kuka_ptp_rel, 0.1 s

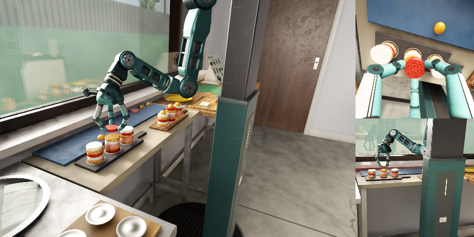R joints -54 1 119 15 -83 159, 265 299 107, 1 0 -100, -21 -98 0, 46, tips 0 -32 152, 28 16 152, -26 15 151. Torso joints 763. Base. Camera -292 851 426, 43 -83 -35, -88 -47 4

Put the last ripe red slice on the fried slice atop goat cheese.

PTP_REL {A1 -0.05, A2 -0.28, A3 -0.98, A4 0.02, A5 1.24, A6 -0.30}
GRIP(31.3)
